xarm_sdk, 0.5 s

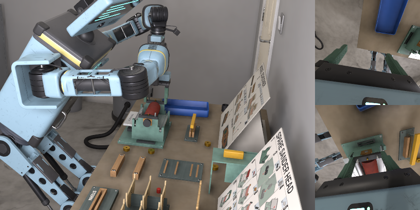R 431 20 116, 1 0 -100, 100 0 1, 74. L 386 281 211, 0 0 -100, 0 -100 0, 110. Base. Camera 699 -1559 752, -15 91 -38, 98 18 4
right.set_servo_cartesian([431.5, 20.5, 115.8, 179.6, 0.0, 90.0])
right.set_gripper_position(569)
left.set_servo_cartesian([385.6, 280.9, 210.9, 179.9, -0.1, 0.0])
left.set_gripper_position(850)
base.move(0.0, 0.0, 0.0)

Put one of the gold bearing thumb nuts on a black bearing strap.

right.set_servo_cartesian([431.5, 20.5, 113.8, 179.5, 0.0, 90.0])
right.set_gripper_position(685)
left.set_servo_cartesian([385.7, 280.9, 210.9, 179.9, -0.1, 0.0])
base.move(0.1, 0.2, 0.0)
